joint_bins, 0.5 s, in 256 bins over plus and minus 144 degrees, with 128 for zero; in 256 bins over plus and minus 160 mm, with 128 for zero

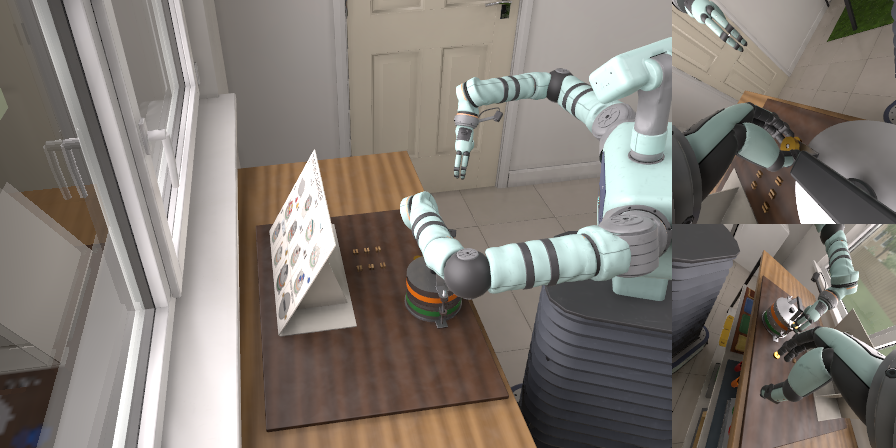R joints 54 77 -39 111 136 -81 -20, 428 -225 1015, 1 0 -100, 8 100 0, 48, tips 13 9 105, 20 69 106, 5 69 105. L joints 82 46 -79 95 117 -55 -16, 473 21 929, 1 2 -100, -3 100 2, 18, tips 14 -25 104, 20 -54 105, 5 -56 105. Torso joints 256. Base. Camera 280 1259 1954, 26 -75 -61, -95 -30 -4

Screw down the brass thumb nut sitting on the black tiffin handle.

128 128 128 128 128 128 128 151 128 128 128 128 128 128 128 128 128 129 115 133 105 154 90 94 9 128 128 128 128 128 128 128 128 128 128 128 128 128
